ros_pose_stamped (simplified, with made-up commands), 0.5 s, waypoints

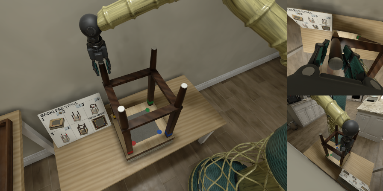R 937 -367 618, 0 0 -100, -93 -37 0, 45. Base. Camera 688 198 1181, 4 -59 -80, -100 -8 1
pose: {position: {x: 0.9372, y: -0.3665, z: 0.6183}, orientation: {x: -0.829, y: 0.559, z: -0.002, w: 0.001}}
gripper: {position: 0.0447}
base: {forward: 0.0000, left: 0.0000, turn_left: 0.000}

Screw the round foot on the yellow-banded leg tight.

pose: {position: {x: 0.9375, y: -0.3673, z: 0.6173}, orientation: {x: -0.998, y: 0.056, z: -0.001, w: 0.001}}
base: {forward: 0.0002, left: 0.0000, turn_left: 0.000}
